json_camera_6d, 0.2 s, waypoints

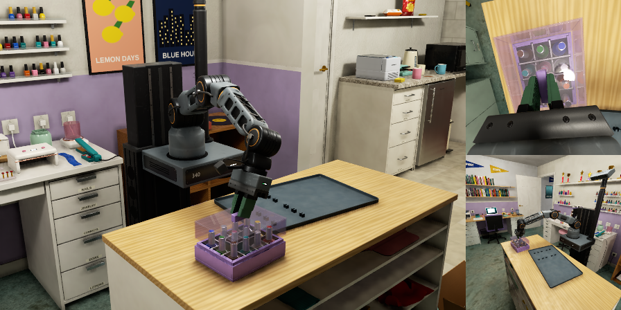R 21 144 1174, -30 95 0, -68 -21 70, 16. Base. Camera 622, 0 -95 -30
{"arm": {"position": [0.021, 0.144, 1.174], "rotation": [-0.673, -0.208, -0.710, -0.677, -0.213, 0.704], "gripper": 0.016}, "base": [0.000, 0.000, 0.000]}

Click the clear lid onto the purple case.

{"arm": {"position": [0.020, 0.144, 1.175], "rotation": [-0.673, -0.208, -0.710, -0.677, -0.214, 0.705], "gripper": 0.000}, "base": [0.000, 0.000, 0.000]}
